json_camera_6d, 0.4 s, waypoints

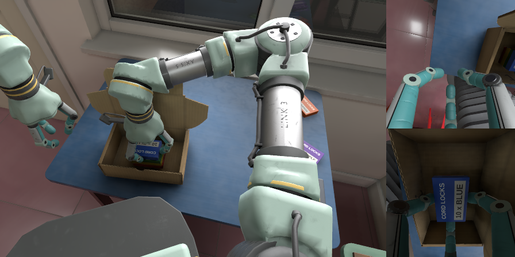R -119 55 640, -2 58 81, 60 -64 48, 57, tips 0 -37 146, 34 19 146, -30 17 146. L -334 12 578, -3 59 81, 86 -39 32, 29, tips 0 23 147, 19 -11 147, -20 -11 146. Base. Camera 620, 2 -58 -81
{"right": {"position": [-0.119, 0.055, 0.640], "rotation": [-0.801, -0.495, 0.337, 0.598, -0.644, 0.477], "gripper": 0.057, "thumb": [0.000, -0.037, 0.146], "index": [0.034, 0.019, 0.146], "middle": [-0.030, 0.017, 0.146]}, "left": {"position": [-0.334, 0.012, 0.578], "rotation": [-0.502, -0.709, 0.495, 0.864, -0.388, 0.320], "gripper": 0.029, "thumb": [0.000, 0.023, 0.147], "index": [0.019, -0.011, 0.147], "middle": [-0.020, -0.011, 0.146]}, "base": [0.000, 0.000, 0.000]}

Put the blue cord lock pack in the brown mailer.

{"right": {"position": [-0.119, 0.055, 0.642], "rotation": [-0.801, -0.495, 0.337, 0.598, -0.644, 0.476], "gripper": 0.063, "thumb": [0.000, -0.041, 0.146], "index": [0.037, 0.020, 0.146], "middle": [-0.033, 0.019, 0.146]}, "left": {"position": [-0.334, 0.012, 0.578], "rotation": [-0.502, -0.709, 0.495, 0.864, -0.387, 0.321], "gripper": 0.029, "thumb": [0.000, 0.022, 0.147], "index": [0.019, -0.011, 0.147], "middle": [-0.020, -0.011, 0.146]}, "base": [0.000, 0.000, 0.000]}
